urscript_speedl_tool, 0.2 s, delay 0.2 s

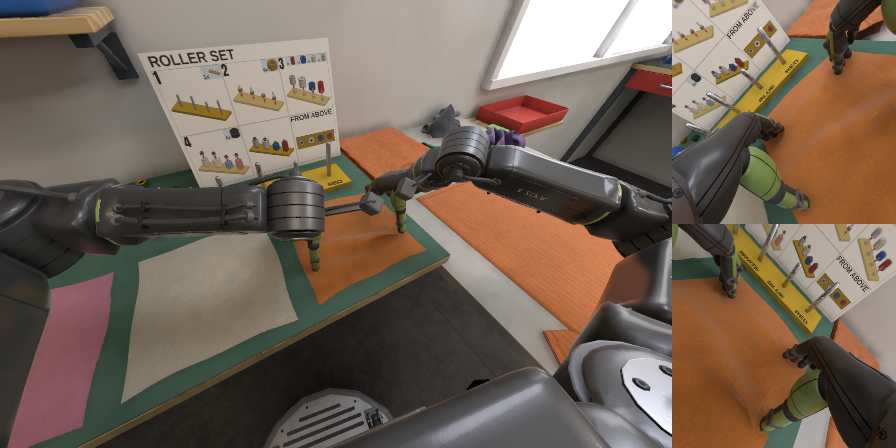R 111 375 392, 0 100 1, -64 -1 77, 91, tips 15 -6 125, 21 99 126, 4 102 126, -12 97 121, -28 97 106. L -53 376 310, 0 100 2, 21 2 -98, 96, tips 16 9 123, 21 -104 125, 4 -104 126, -12 -105 122, -28 -103 103. Base. Head -17 46. Camera 390, 0 72 70, 100 0 0

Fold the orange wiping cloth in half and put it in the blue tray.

speedl(in_tool([0.000, 0.000, 0.000, 0.00, 0.00, 0.00]), a=5) # right
rq_move(7) # right
set_thumb([0.000, 0.000, 0.000]) # right
set_index([0.000, 0.000, 0.000]) # right
set_middle([0.000, 0.000, 0.000]) # right
set_ring([0.000, 0.000, 0.000]) # right
set_little([0.000, 0.000, 0.000]) # right
speedl(in_tool([0.000, 0.000, 0.000, 0.00, 0.00, 0.00]), a=5) # left
rq_move(7) # left
set_thumb([0.000, 0.000, 0.000]) # left
set_index([0.000, 0.000, 0.000]) # left
set_middle([0.000, 0.000, 0.000]) # left
set_ring([0.000, 0.000, 0.000]) # left
set_little([0.000, 0.000, 0.000]) # left
set_base([0.000, 0.000, 0.00])
set_head([0.00, 0.00])
